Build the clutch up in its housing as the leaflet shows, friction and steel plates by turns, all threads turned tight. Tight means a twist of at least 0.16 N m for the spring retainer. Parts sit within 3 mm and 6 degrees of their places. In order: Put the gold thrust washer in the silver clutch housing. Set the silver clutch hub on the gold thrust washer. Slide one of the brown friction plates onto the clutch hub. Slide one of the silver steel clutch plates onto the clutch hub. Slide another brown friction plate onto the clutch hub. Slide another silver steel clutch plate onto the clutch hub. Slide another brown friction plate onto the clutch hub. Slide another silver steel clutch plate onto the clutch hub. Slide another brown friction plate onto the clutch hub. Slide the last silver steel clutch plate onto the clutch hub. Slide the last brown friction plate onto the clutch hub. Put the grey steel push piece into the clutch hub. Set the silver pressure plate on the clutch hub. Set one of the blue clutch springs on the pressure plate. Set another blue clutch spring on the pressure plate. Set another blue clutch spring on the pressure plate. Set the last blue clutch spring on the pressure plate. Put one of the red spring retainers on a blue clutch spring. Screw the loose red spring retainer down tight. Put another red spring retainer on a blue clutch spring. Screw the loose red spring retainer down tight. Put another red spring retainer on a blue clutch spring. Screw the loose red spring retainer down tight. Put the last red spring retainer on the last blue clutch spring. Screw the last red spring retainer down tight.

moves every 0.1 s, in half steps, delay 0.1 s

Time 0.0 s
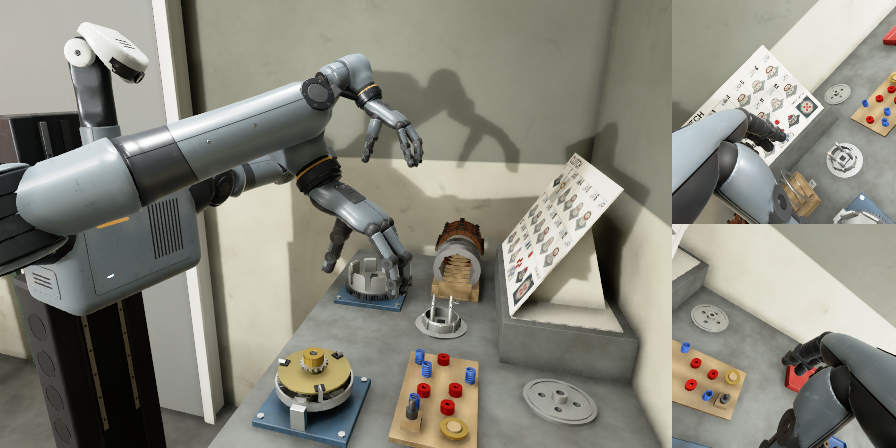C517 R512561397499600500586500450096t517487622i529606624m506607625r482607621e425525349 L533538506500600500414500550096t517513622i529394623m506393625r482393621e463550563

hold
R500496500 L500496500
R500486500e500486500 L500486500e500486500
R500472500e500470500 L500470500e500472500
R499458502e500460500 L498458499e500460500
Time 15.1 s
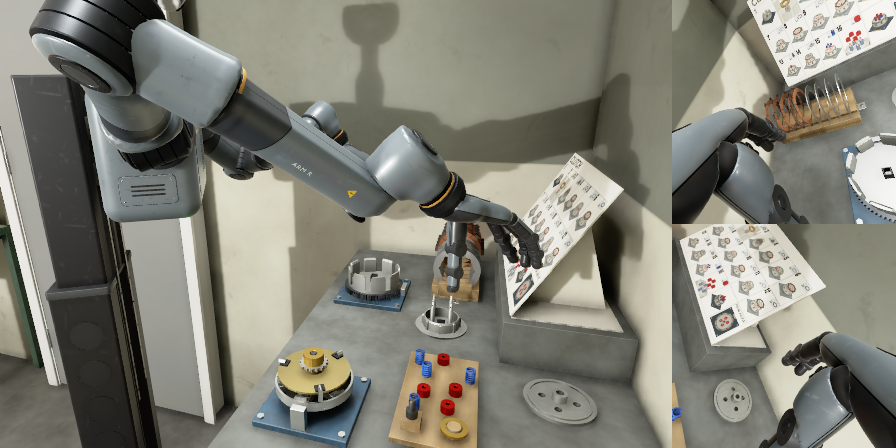C517 R554566399515599497596486525096t517487622i529606623m506607625r482607621e449482362 L518566542500600500401500486096t517513622i529394623m506393625r482393621e428553591

R466528460507540521500
R474518472504528514500
R484510482504516508500
R493504492500508503500
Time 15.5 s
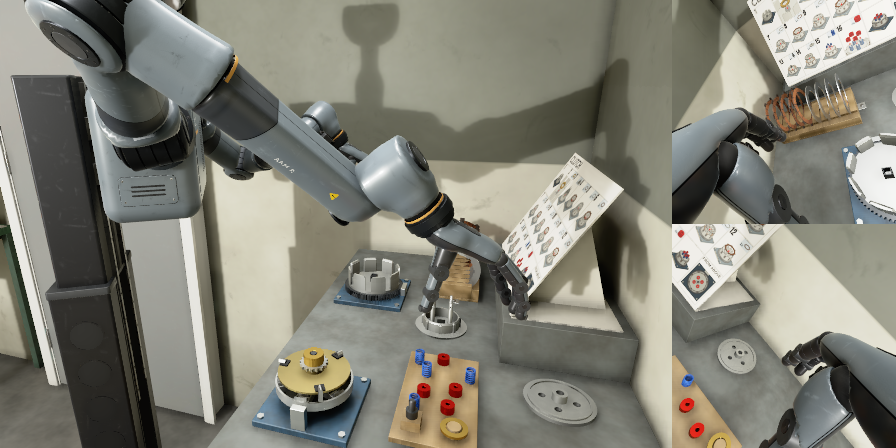C517 R547571391502600500600498499096t517487622i529606623m506607625r482607621e448479364 L518566542500600500401500486096t517513622i529394623m506393625r482393621e428553591

R498502499499502502500
hold
hold
hold
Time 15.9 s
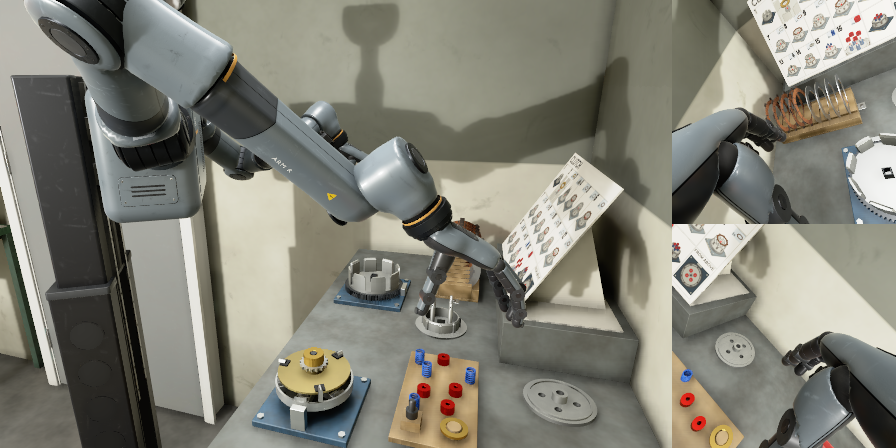C517 R546572390500600500600500496096t517487622i529606623m506607625r482607621e448479364 L518566542500600500401500486096t517513622i529394623m506393625r482393621e428553591

hold
Rr501484502
Rr504457493
Rr505438466
Rr503452448
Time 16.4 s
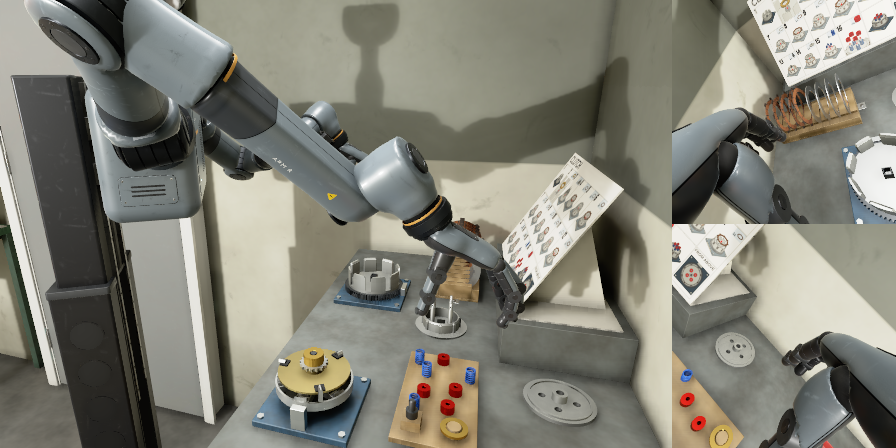C517 R546572390500600500600500496096t517487622i529606623m506607625r485575619e448479364 L518566542500600500401500486096t517513622i529394623m506393625r482393621e428553591

Rr501478456
hold
Rr500500492
hold
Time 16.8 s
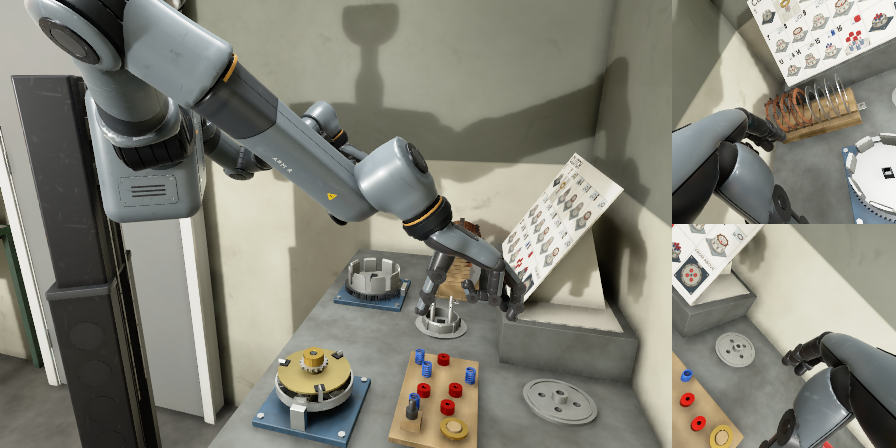C517 R546572390500600500600500496096t517487622i529606623m506607625r487540569e448479364 L518566542500600500401500486096t517513622i529394623m506393625r482393621e428553591

hold
Lr501516502
Lr504543493
Lr505562466
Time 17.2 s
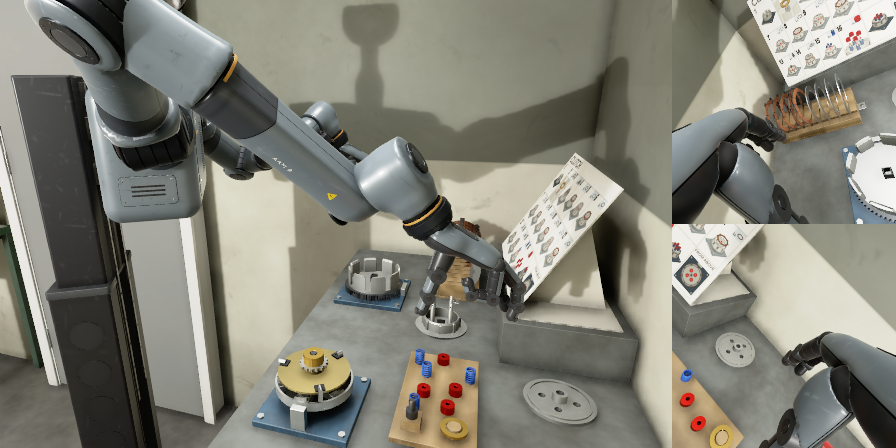C517 R546572390500600500600500496096t517487622i529606623m506607625r487540566e448479364 L518566542500600500401500486096t517513622i529394623m506393625r483403622e428553591

Lr503548449
hold
hold
Lr500501493
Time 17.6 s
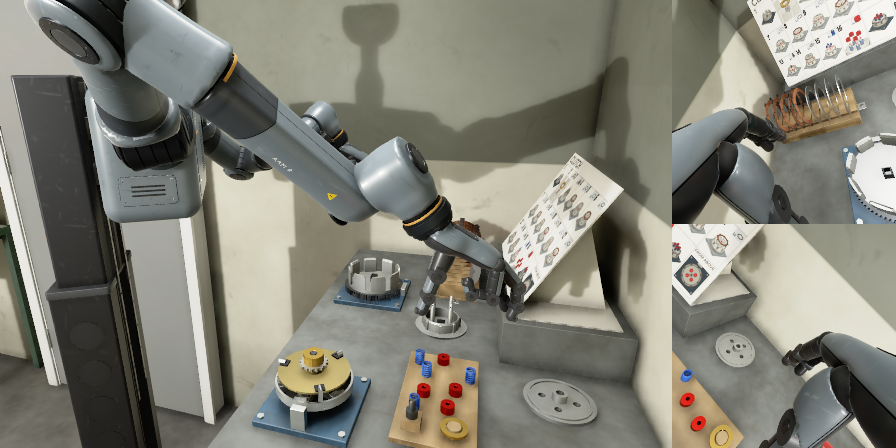C517 R546572390500600500600500496096t517487622i529606623m506607625r487540566e448479364 L518566542500600500401500486096t517513622i529394623m506393625r487460572e428553591

Rt500502501i500499501m500498500 Lt500499501i500501501m500502500r500500495
R500506500t500507502i499493501m500493500 L505502504498498499500t500493502i499507501m500507500
R499516502t500511502i499489501m500488500 L512502507497494498500t500489502i499511501m500512500r500499498
R500530500t500510501i499486501m500488500 L521504509495488496500t500490501i499514500m500512500
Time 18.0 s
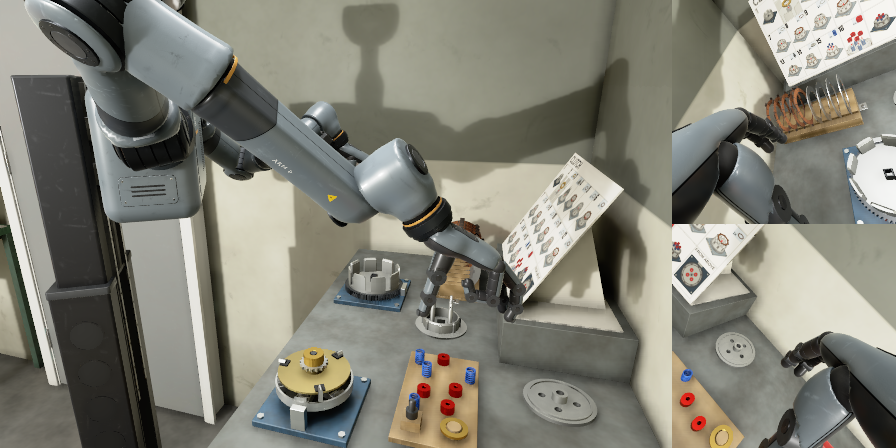C517 R546574391500600500600500496090t517493624i528599625m506600625r487540566e449480363 L519566542501600499401501484090t517507624i528401625m506400625r487460567e428553590

R500538500t500512500i499488500m500488500 L527504511494486495500t500489500i499512500m500512500
R500548500t500510500i499489500m500488500 L535506517493482492500t500490500i499512500m500512500
R500556500t500510500i499489500m500488500 L541508520492478491500t500489500i499513500m500512500
R500564500t500511500i500495500m500490500 L544510522490476490500t500488500i499512500m500512500
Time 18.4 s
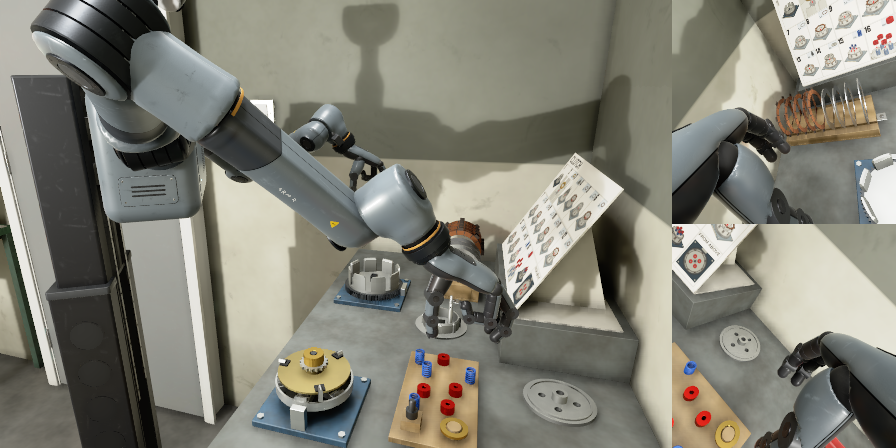C517 R546582390500600500600500496064t517505624i527585625m506587625r487540566e450486361 L525567545505600495404503472065t517495624i527415625m506413625r487460567e430554589

R500568500t500503500i500495500m500495500 L550510524489474488500t500489500i499512500m500512500
R500568500t500503500m500497500 L551510526487472487500t500490500i499512500m500512500
R500568500t500503500 L551510526487472487500t500491500i499512500m500512500
R500564500 L551512526489472488500t500490500i499507500m500512500
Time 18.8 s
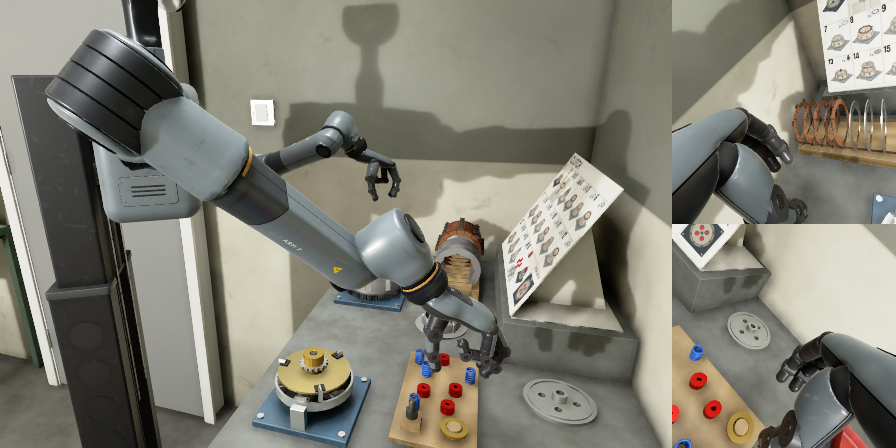C517 R546597391500600500600500496051t517512624i526579625m506579625r487540566e453499357 L536569550514598487412507454036t517482624i526431625m506429625r487460567e433557585

R500558500t500501500i500498500m500498500 L551514526489472488500t500489500i499505500m500505500
R500548500t500501500i500499500m500499500 L551516526489472488500i500501500m500502500
R500538500m500501500 L550516524489474488500t500494499i499506499m500504499r500500499
R500528500i500501500m500501500 L550518524489474488500t500499500i500502500m500502500r500500499e523504480
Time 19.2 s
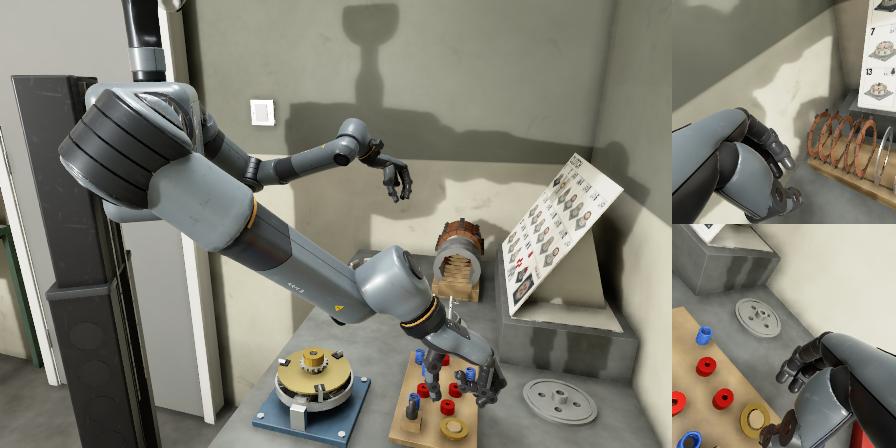C517 R546608391500600500600500496047t517514624i526578625m506578625r487540566e454511356 L548573555525595483424508436018t517471624i525437625m506436625r487460567e437560580

R500520500 L550518524489472488500t500497499m500501499
L550518524489472488500t501487496i500505498m500505498r500500498
R499502502 L548522523489472488500t500499500i500499500m500500501r500500501
L548522523489474488500t500495499i500503499m500503499r500500499
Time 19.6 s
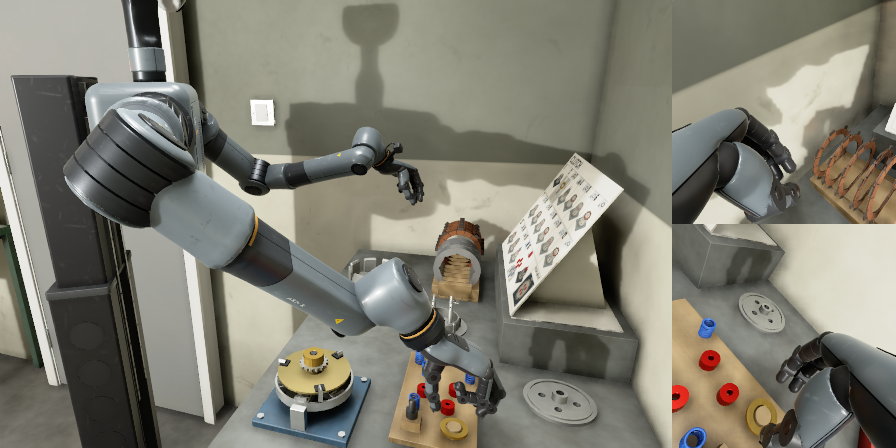C517 R546612391500600500600500496047t517515624i526579625m506579625r487540566e454515356 L560577560536591481439507421006t518463622i525442624m506441623r487460565e443561575

L548522523489474488500t501492497i500504499m500505498r500500497
L548520523489474488500t499503501i500498500m500499500r500500501
L547520522490474490500t499506502i500496501
L543520519490476490500
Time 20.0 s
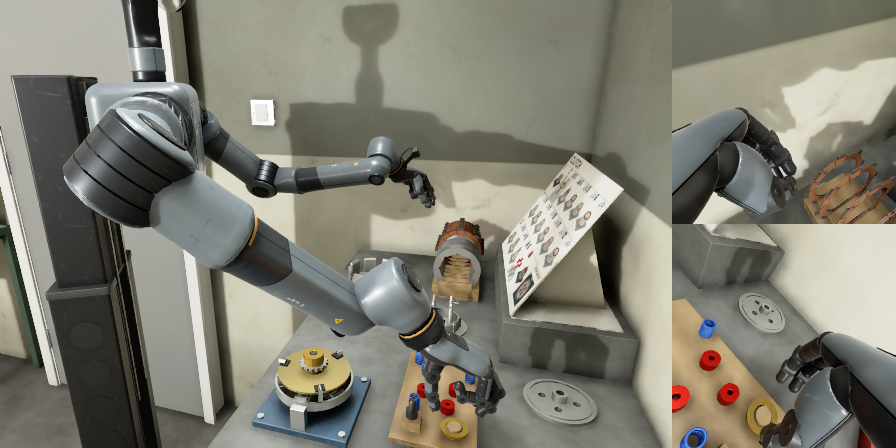C517 R546612391500600500600500496047t517515624i526579625m506579625r487540566e454515356 L571581565546587481456504410004t517462622i525442623m506442623r487460565e449561568

L538518517492480491500m500498501
L528516512495484493500
L522516505495490496500
L514516501
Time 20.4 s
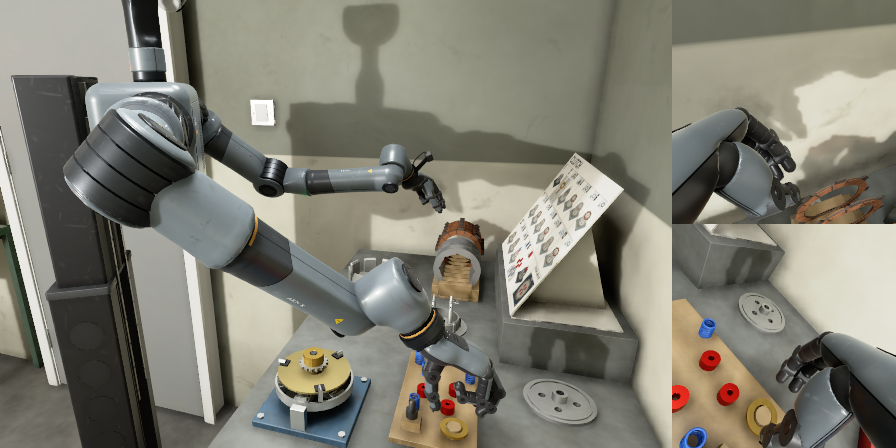C517 R546612391500600500600500496047t517515624i526579625m506579625r487540566e454515356 L578585568553583483469500405012t516467623i525439624m506439624r487460567e456559562

L510510500500498497500
L504506501
R500500500
hold
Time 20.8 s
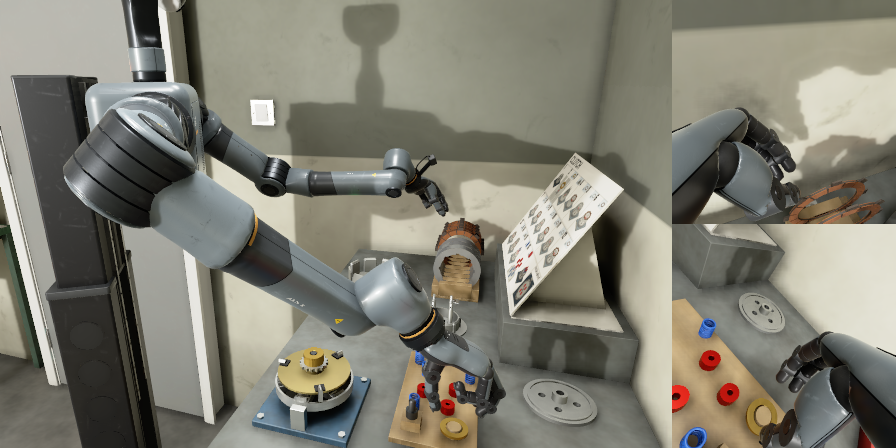C517 R546612391500600500600500496047t517515624i526579625m506579625r487540566e454515356 L580587568554582483470500405012t516467623i525439624m506439625r487460567e457558560

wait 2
R496520499
R492540501
R494546501
R500538500t500503500i500497500m500497500
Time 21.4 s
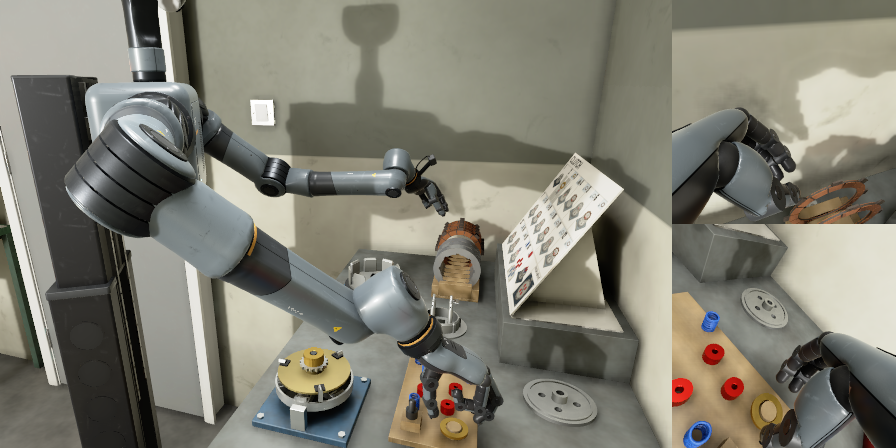C517 R545616391500600500600500496047t517515624i526579625m506579625r487540566e454519356 L580587568554582483470500405012t516467623i525439624m506439625r487460567e457558560

R500524500t500509500i499491500m500492500
R497510500t500502500i500499500m500499500
R499502502t500507499i500497499m500497499r500500499
Rt500500499i500499500m500496500r500500501
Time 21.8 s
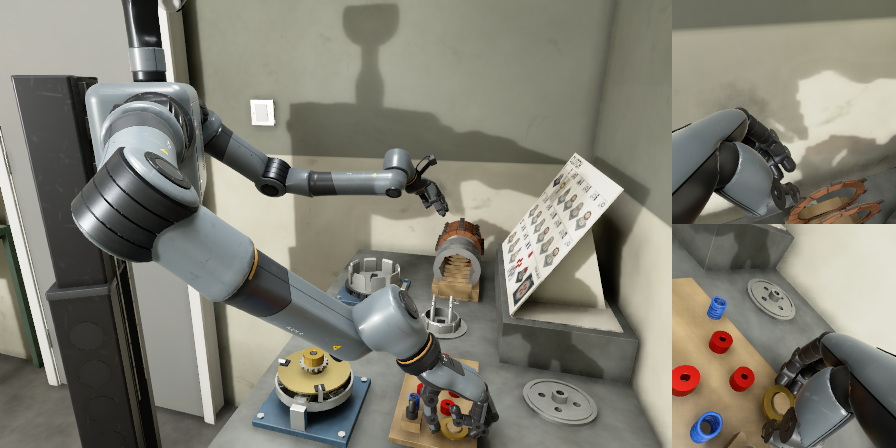C517 R545622391500600500600500496038t517520624i526574625m506574625r487540566e454524357 L580588568554582483470500405012t516467623i525439624m506439625r487460567e457558560

Ri500499500r500500501
Rt500502500i500499500m500501500
R500496500t500509499i500497499m500500499r500500498
R497480500t500508499i500498499r500500497
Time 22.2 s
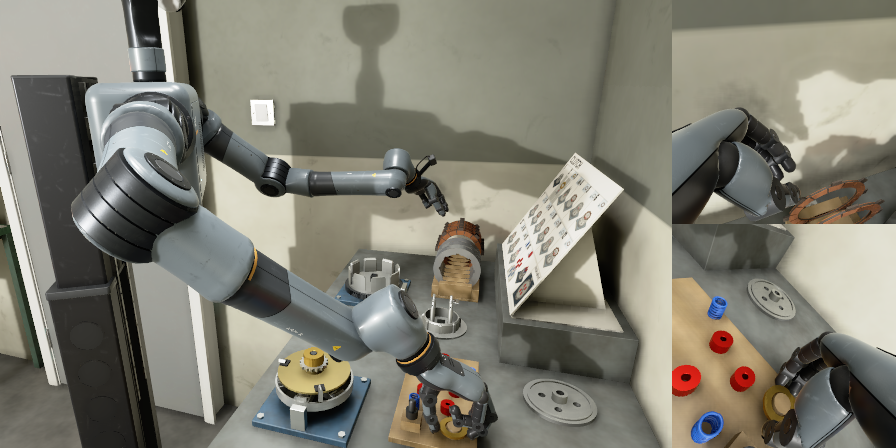C517 R545622391500600500600500496037t517519623i526573625m506573625r487540567e454524357 L580587568554582483470500405012t516467623i525439624m506439625r487460567e457558560

R498460503m500498499
R496448517500498500500t501506499i500497500m500497499r500500497
R494442539500496500500t501507499i500495500m500496499r500500497
R489450575500492500500r500500497
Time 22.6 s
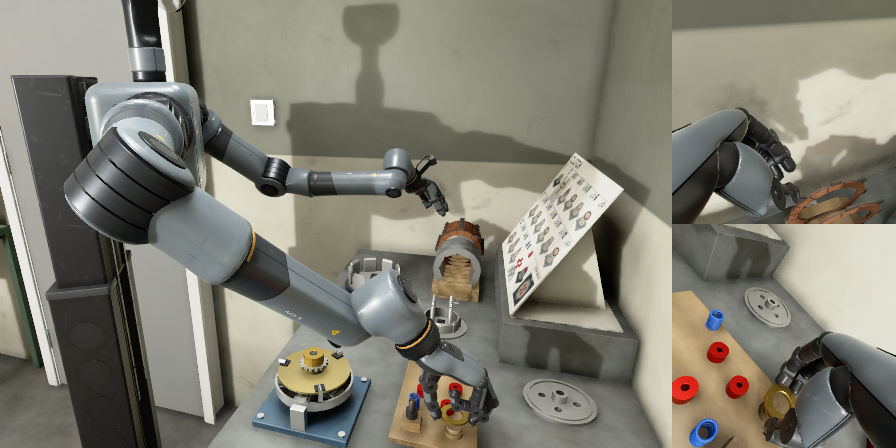C517 R545615392500600500600500497035t517522623i526574624m506574624r487540564e454518356 L580587568554582483470500405012t516467623i525439624m506439625r487460567e457558560

R482460606500488500500t501508499i500495499m500495499r500500497
R481464620500486500500t501509499i500495499m500495499r500500497
R480466622500484500500t501511498i500494499m500494499
R480468622502484501500t501512498r500501498e532540518
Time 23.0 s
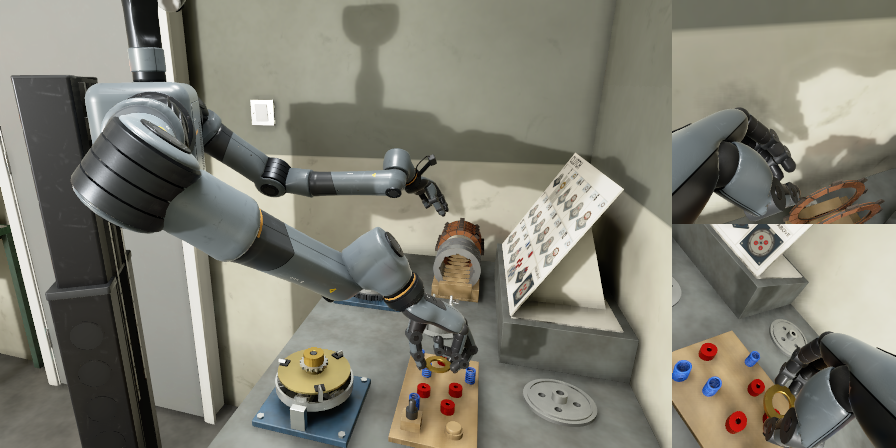C517 R541604416501600500600499506035t517522624i526573624m506573624r487540559e457520357 L580587568554582483470500405012t516467623i525439624m506439625r487460567e457558560

R480470622502486501500t501513498i499494499r500501498e538546523
R478476623500486500500t501513497e545556531
R477480625500484500500m500494498r500501499 Le502496507
R480484625502484501500
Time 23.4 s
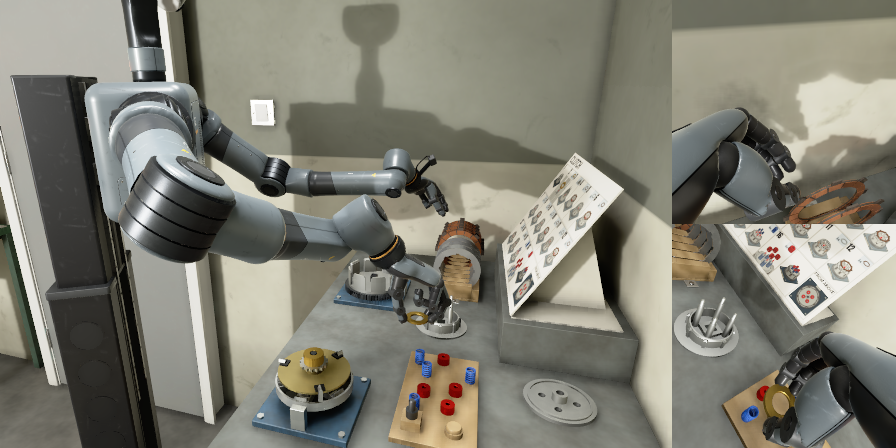C517 R537599439500600500599500515034t517522624i526573625m506573625r487541557e464528362 L580588568554582483470500405012t516467623i525439624m506439625r487460567e457558560

R480488625502484501500
R480494625500486500500
R479500626500486500500
R479506626500484500500e553548588
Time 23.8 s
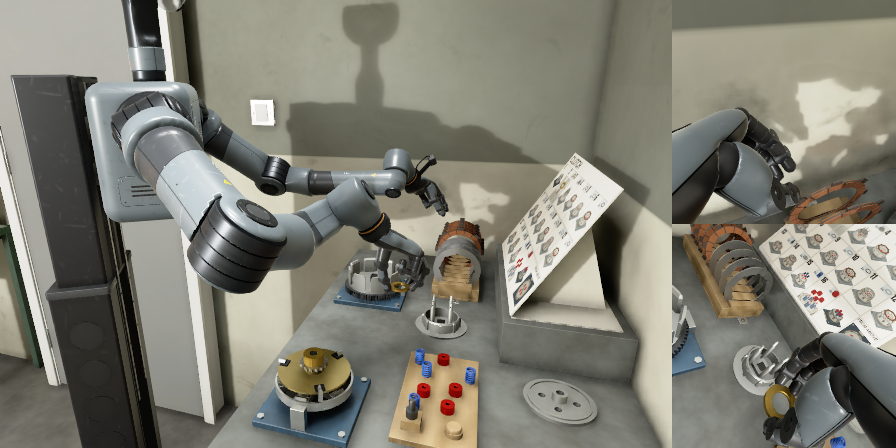C517 R533596466500600500596500527034t517522623i526573625m506573624r487542557e475543375 L580587568554582483470500405012t516467623i525439624m506439625r487460567e457558561

R479508626500484500500e550538591
R478510623503486500500e542534595
R478512623503486500500
R481514617501486498500
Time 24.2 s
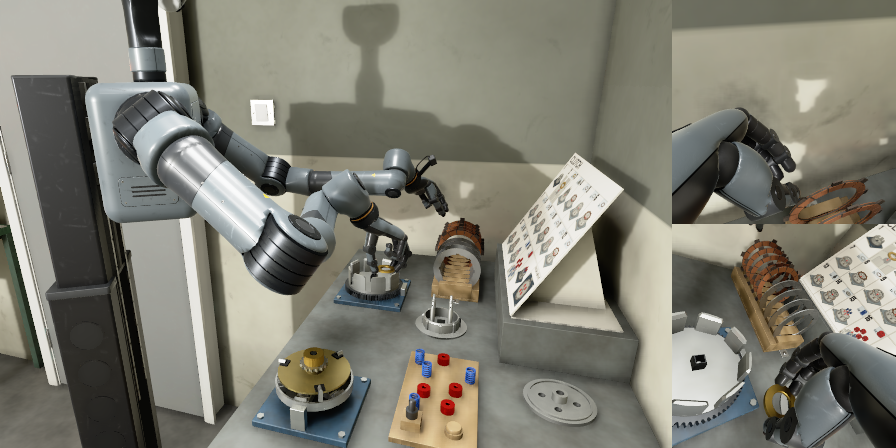C517 R529598493499600501593500537034t517522623i526573625m506573624r487542557e486552395 L580588568554582483470500405012t516467623i525439624m506439625r487460567e457558561

R482514606500486500500
R487518574502490501500
R492520539
R497514513
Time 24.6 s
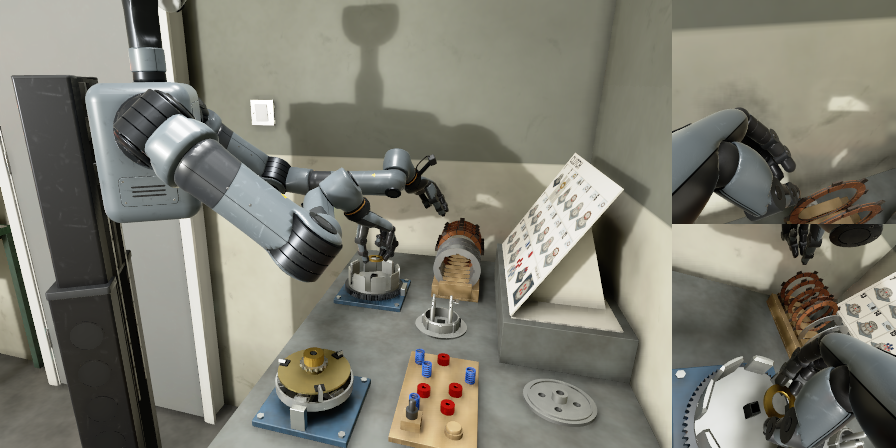C517 R525602516499600500589501546034t517522623i526573625m506573624r487542557e490556414 L580588569554582483470500405012t516467623i525439624m506439625r487460567e457558561

R499504502501500498500
R501500498
hold
R501504498e502494497
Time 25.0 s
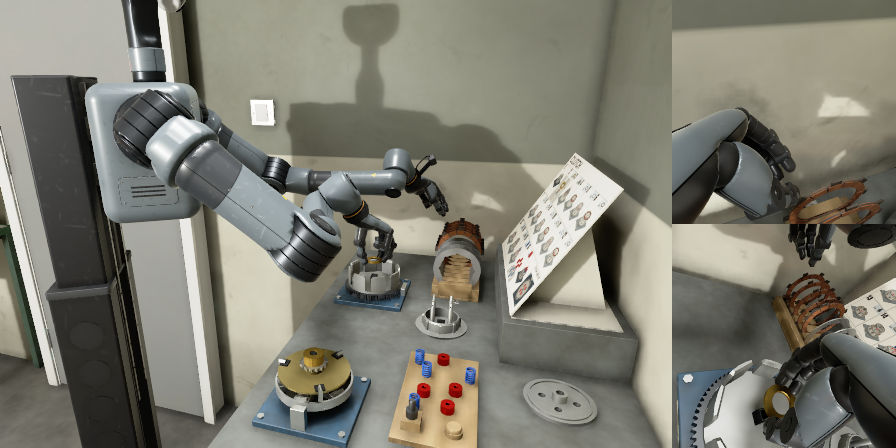C517 R525603517500600501589500546034t517522623i526573625m506573624r487542557e490557415 L580587568554582483470500405012t516467623i525439624m506439625r487460567e457558561

R500516497
R500528497
R497536498
R498538499
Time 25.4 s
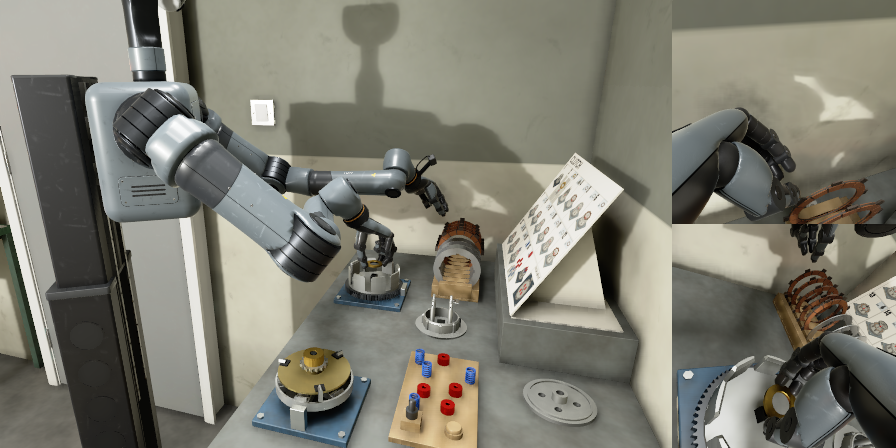C517 R525607517500600501589500546034t517522623i526573625m506573624r487542557e489557415 L580587568554582483470500405012t516467623i525439624m506439625r487460567e457558561

R500536500
R500528500t501509498i500495499m500495499r500501500
R500516500t500503500i500498500m500498500
R500506500t500499500i500501500m500501500r500499500
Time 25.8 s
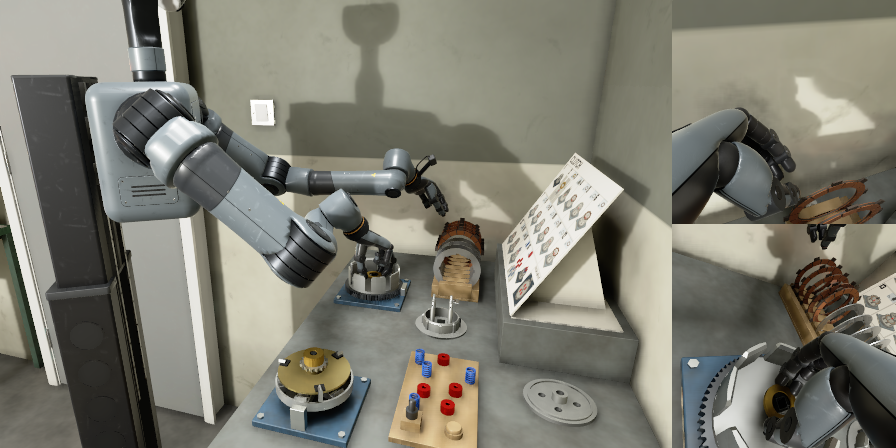C517 R525614517500600501589500546034t517522623i526573625m506573624r487542557e487560415 L580588568554582483470500405012t516467623i525439624m506439625r487460567e457558561

R500502500t500499500i500502500m500501500r500499500
Rt500499500i500502500m500502500
Rt500498500i500503500m500503500
hold
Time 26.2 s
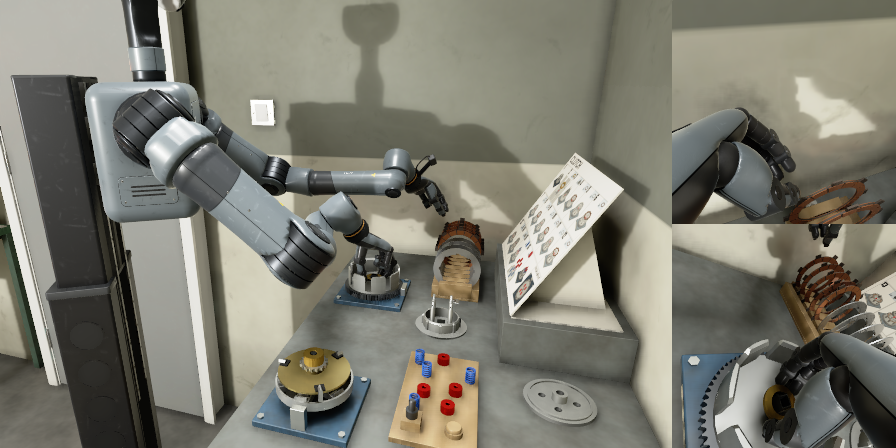C517 R525615517500600501589500546038t517520624i526575625m506575625r487542557e487560416 L580588568554582483470500405012t516467623i525439624m506439625r487460567e457558561

Rt500497500i500501500m500501500r500499503
Rt500498500r500499505
R498498499r500499505
R498490499r500499506
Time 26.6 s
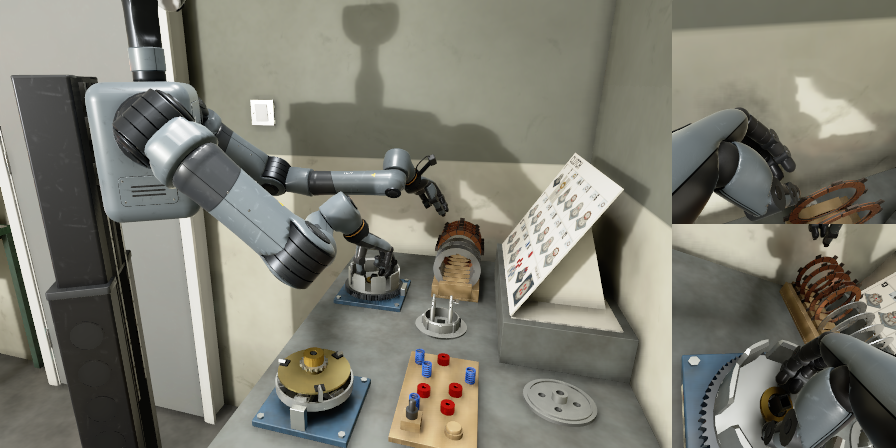C517 R525615517500600501589500546042t517518624i526577625m506577625r487541560e487560416 L580587568554582483470500405012t516467623i525439624m506439625r487460567e457558561

R500478500r500500505
R500466500
R501456498500498500500t500497500i500503500m500503500e515482494
R506450492500494500500t500491500i501508500m500508500e517476485
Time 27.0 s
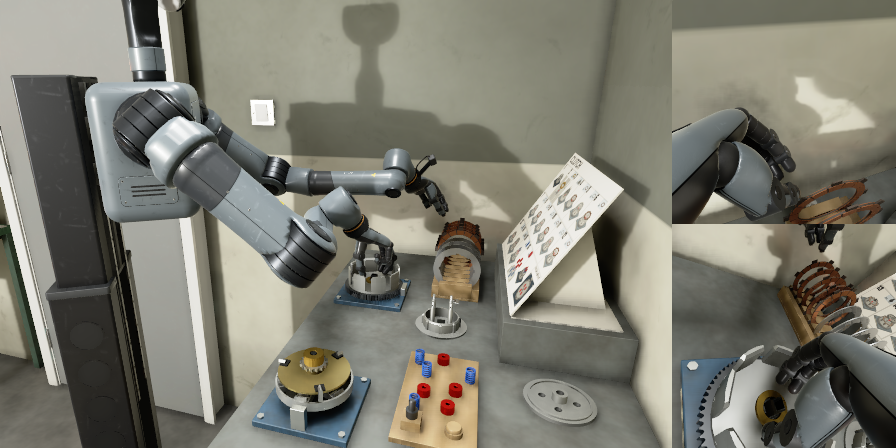C517 R524611517500600501589500546043t517517624i526577625m506577625r487540566e488559415 L580588568554582483470500405012t516467623i525439624m506439625r487460567e457558561

R515448481501490498500t500486500i501513500m500513500e517472472
R534458458501478498500t500483500i502516500m500516500
R553470437501466498500t500485500i502516500m500517500
R563478425504458498500t500487500i501509501m500513500
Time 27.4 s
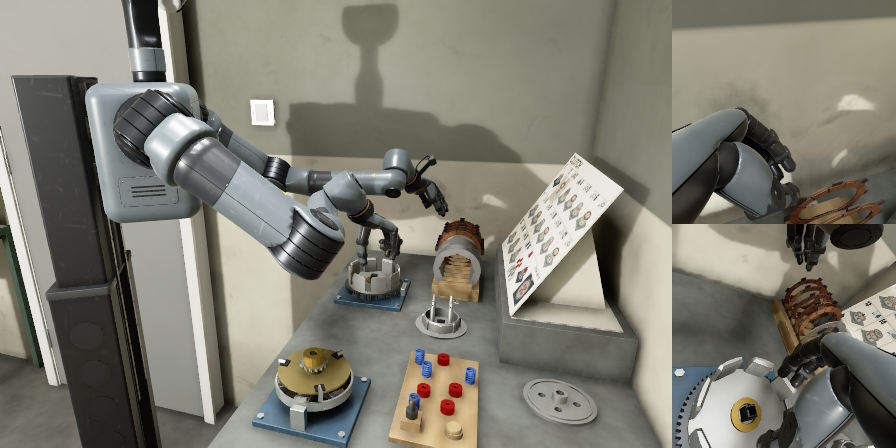C517 R528601513501600501584499554069t517504624i527590625m506589625r487540566e491553408 L580588569554582483470500405012t516467623i525439624m506439625r487460567e457558561

R564482420504456498500i500505500
R565486419504456498500i500502500
R565490421502456497500
R565496421502456497500
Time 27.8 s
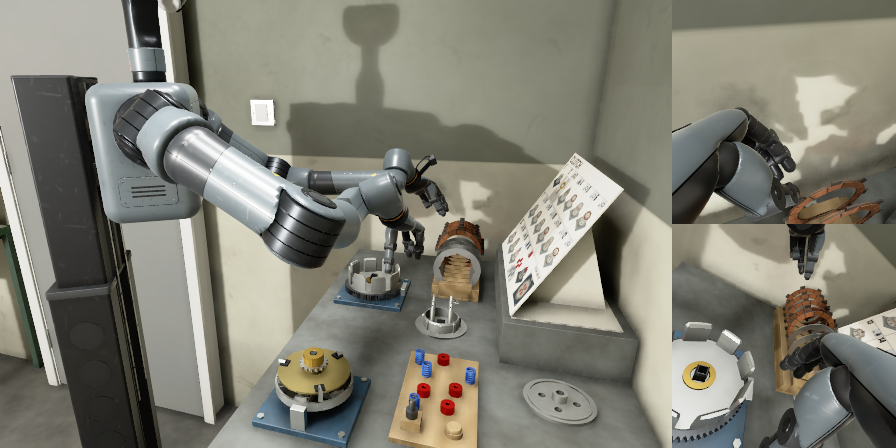C517 R542597496501600504562496578092t517491623i528599626m506602625r487540566e491541392 L580587568554582483470500405012t516467623i525439624m506439625r487460567e457558561

R565502421504458498500
R560504428504462498500
R550506440502468497500
R529512464501478498500e505496507
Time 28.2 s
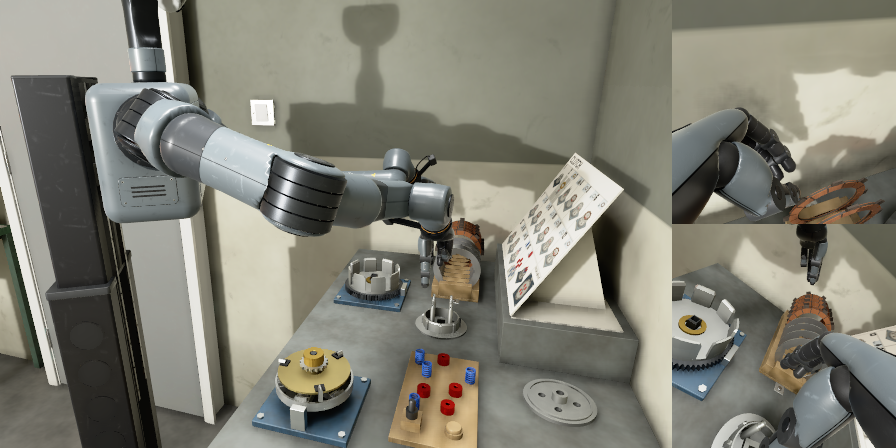C517 R557597478502600508533492594094t517491623i529601625m506602625r487540566e492528386 L580587568554582483470500405012t516467623i525439624m506439625r487460567e457558561

R510520485500490500500e504504508
R502514494500496500500
hold
R500500500
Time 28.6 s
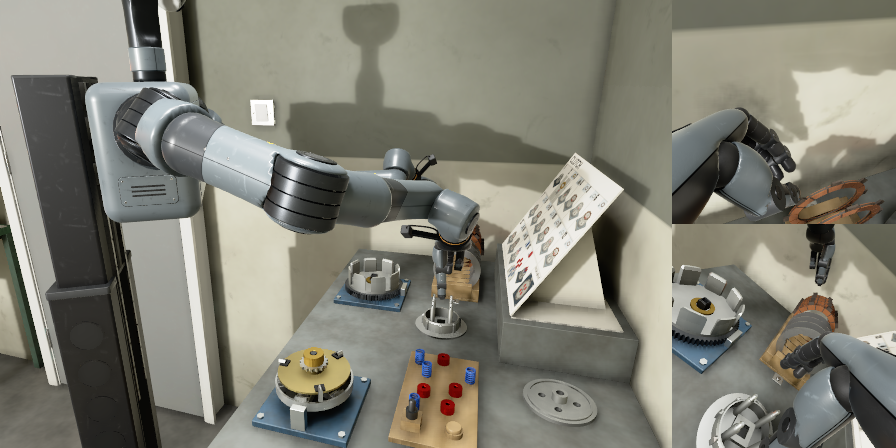C517 R560600474502600509525491596094t517491623i529601625m506602625r487540566e493529387 L580587568554582483470500405012t516467623i525439624m506439625r487460567e457558561

hold
hold
hold
R498518499
R500540497
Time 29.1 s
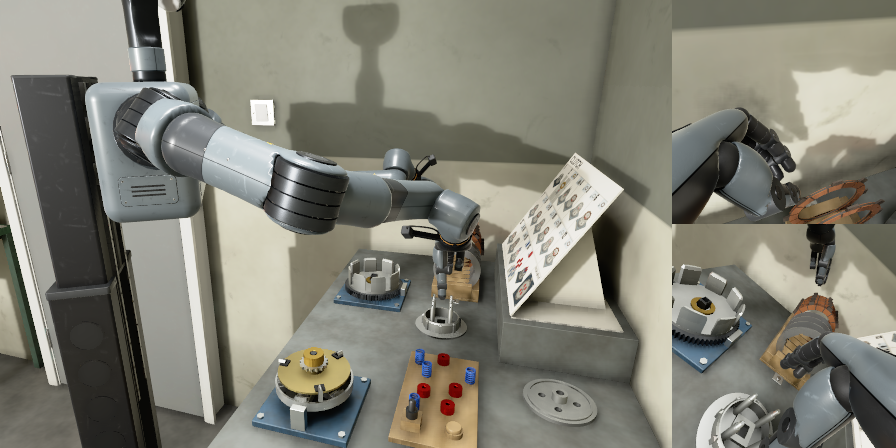C517 R560600474502600508525491596094t517491623i529601625m506602625r487540566e493529388 L580588568554582483470500405012t516467623i525439624m506439625r487460567e457558561

R500554497
R501558498
R500560500
R500558500
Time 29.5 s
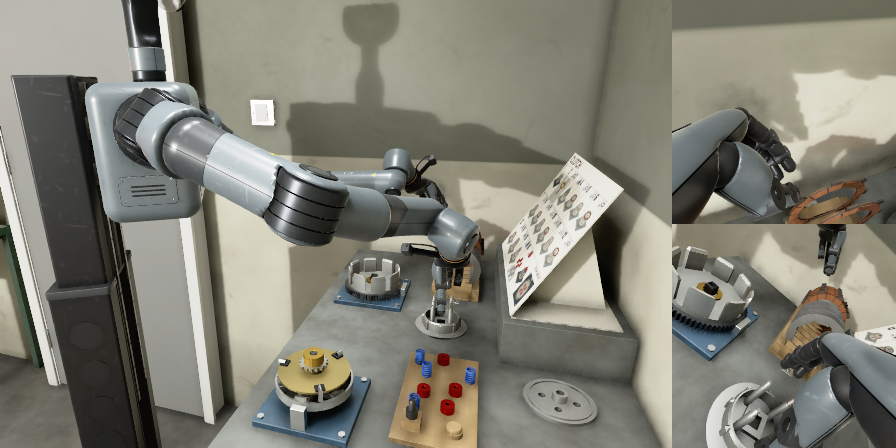C517 R560611474502600508525491596094t517491623i529601625m506602625r487540566e493535390 L580588568554582483470500405012t516467623i525439624m506439625r487460567e457558561

R498550499
R500538500t500504501i500499500m500498500e500516513
R500520500t500510501i499493500m500492500e502504507
R500506500t500513500i499490499m500489499
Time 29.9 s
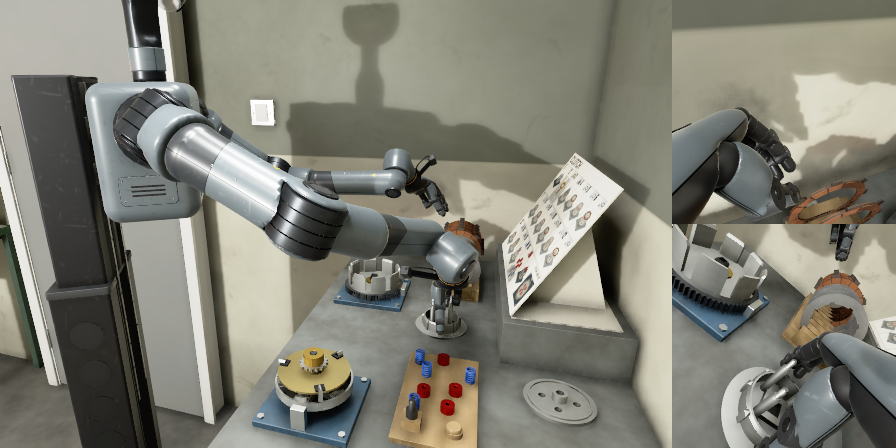C517 R559622474502600508525491596093t517492623i529601625m506602625r487540566e492540394 L580588568554582483470500405012t516467623i525439624m506439625r487460567e457558561

Ri499491499m500489499
Rt500501500i500502500m500499500
Rt501515502i500496502m500495501r500500498
R500498500t502529501i499490502m500490500r500500497
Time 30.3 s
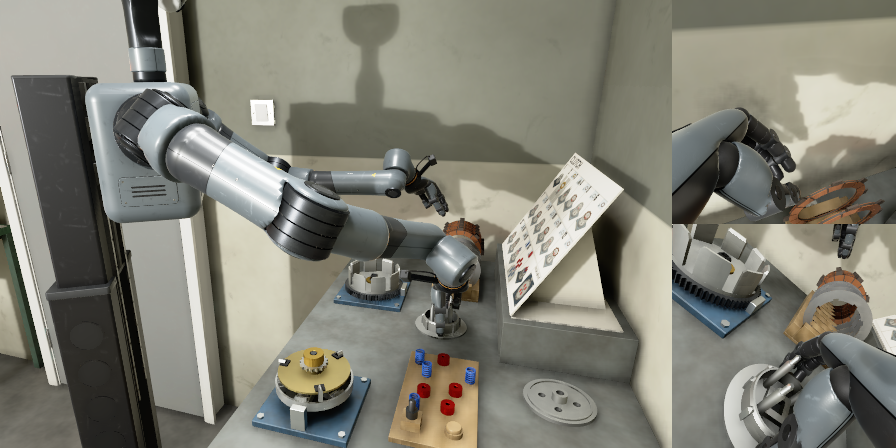C517 R560623474502600508525491596078t516499623i528594625m506593624r487540566e493540394 L580588568554582483470500405012t516467623i525439624m506439625r487460567e457558561

R500498500t502532500i499486502m500486499
R500488500t502532497i499483500m500483498r500500497
R500476500m500482498r500500497
R500460500t502531497
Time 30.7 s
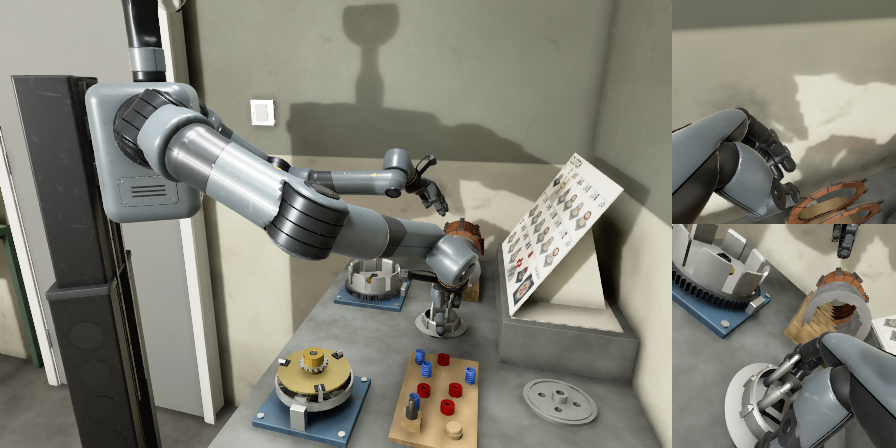C517 R560621474502600508525491596075t517502624i528594625m506594624r487540562e493539393 L581588568554582483470500405012t516467623i525439624m506439625r487460567e457558561

R498446503t502532498i499485501m500484499r500500497
R490432513
R479426527
R457426550500502500500r500501498
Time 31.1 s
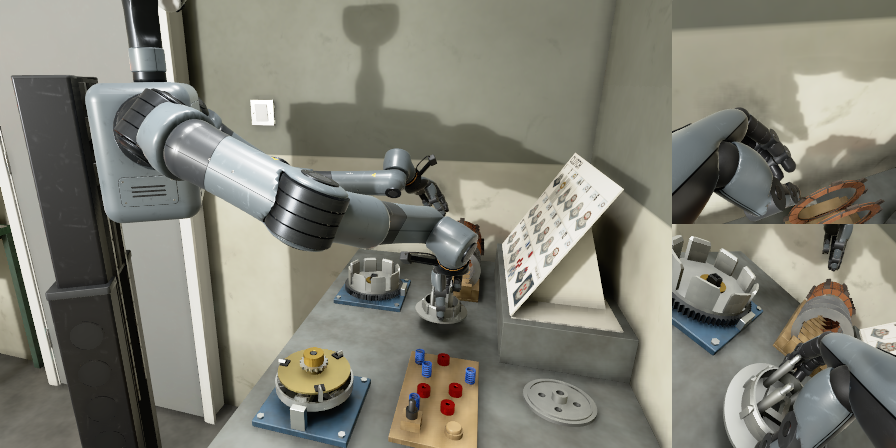C517 R558609476502600508525491596075t516502624i528593625m506593624r487540559e493533389 L581588568554582483470500405012t516467623i525439624m506439625r487460567e457558561

R440430572e508466496
R430440585502502501500
R427450588502502501500r500501499
R422472594500504503500
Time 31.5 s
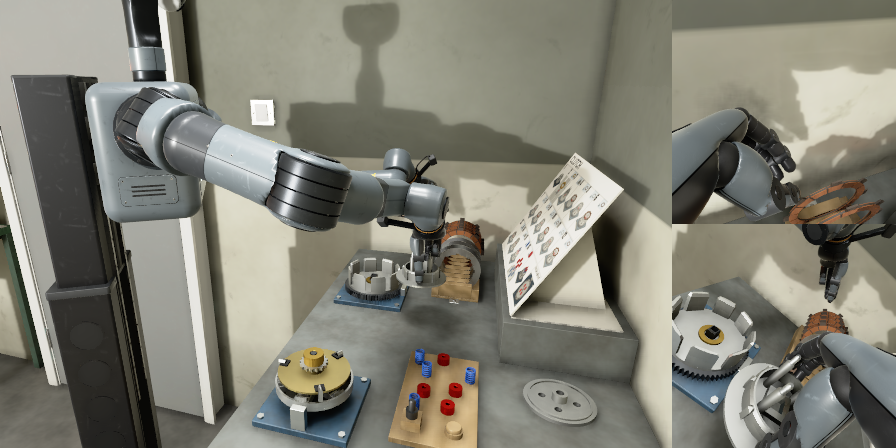C517 R548597489503600508527491596075t516502624i528593625m506594625r487541558e494528389 L580587568554582483470500405012t516467623i525439624m506439625r487460567e457558561

R422492594
R425508591500502500500
R434516580500502500500
R452522557
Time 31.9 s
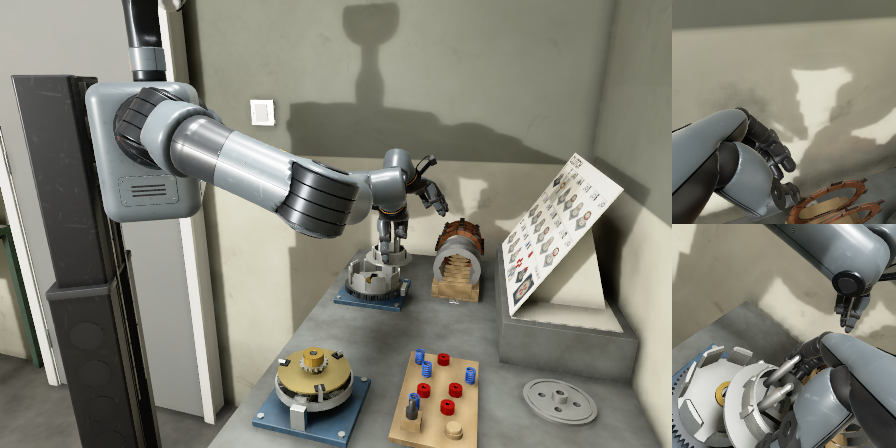C517 R531594509502600508529492595075t516502624i528593625m506594625r487542557e496535397 L580588568554582483470500405012t516467623i525439624m506439625r487460567e457558561

R474524530
R490516510
hold
hold
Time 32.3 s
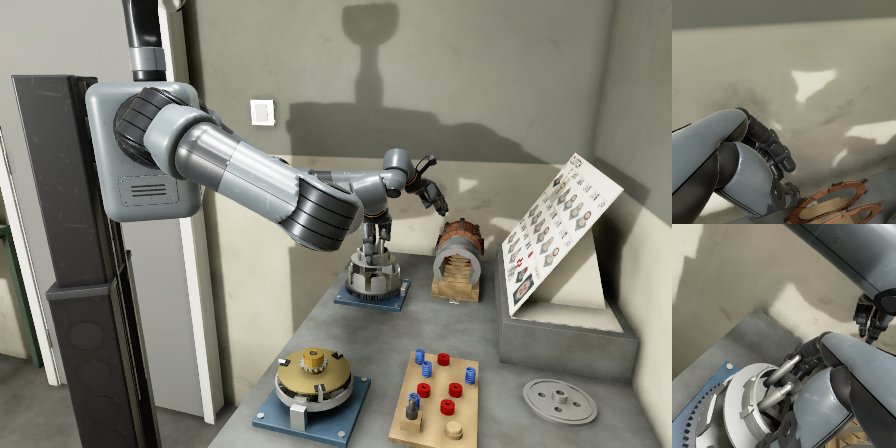C517 R524599517501600508529492595075t516502624i528593625m506594625r487542557e496541403 L580588568554582483470500405012t516467623i525439624m506439625r487460567e457558561

hold
R502512497500502500500 L508512483506500499500
R502528494498502499500 L518526468512502497500
R502538494 L524534473
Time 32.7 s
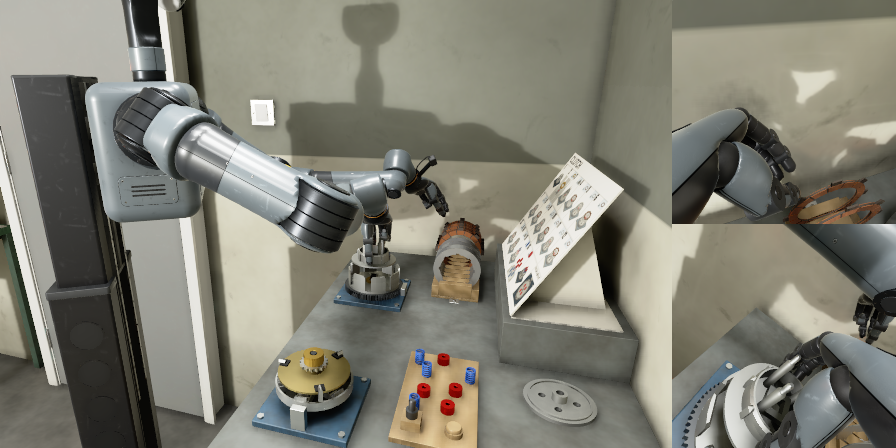C517 R525601517502600508530492595075t516502624i528593625m506594625r487542557e496542403 L582590566554583485470503405012t516467623i525439624m506439625r487460567e459558558

R502538497 L523532487t500497500i500502500m500503500
R500534500 L514522496t500495500i500504500m500505500
R496528502t502525500i499489501m500488500 L506508499t500495500m500505500
R497518500t501508501i500496501m500496500 Lt500495500i500504500m500505500
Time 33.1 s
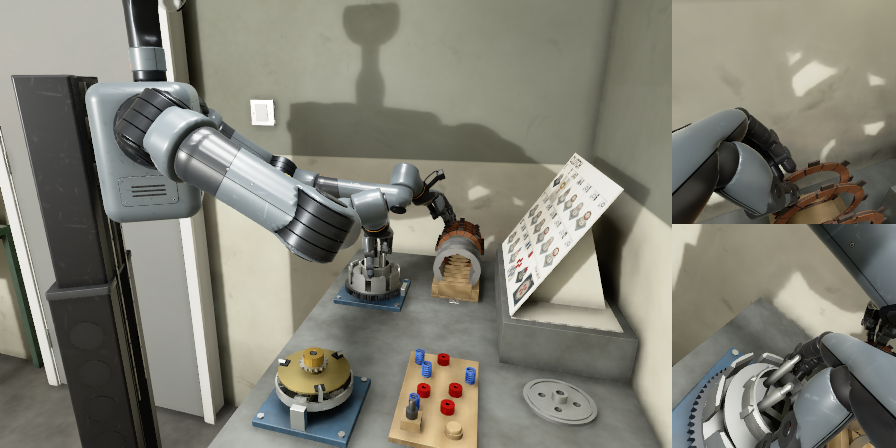C517 R525609516502600507530493595075t516502624i528593625m506594625r487542557e494546404 L586595563555583487469506405006t517464624i525442624m506442625r487460567e462556555

Rt500499500i500501500m500501500 Lt500496500i500504500m500505500
Rt500499500i500501500m500501500 Li500504500m500501500
Rt500499500i500502500m500502500 Lt500499499m500502499
Lt502487495i500505498m500507496r500500499
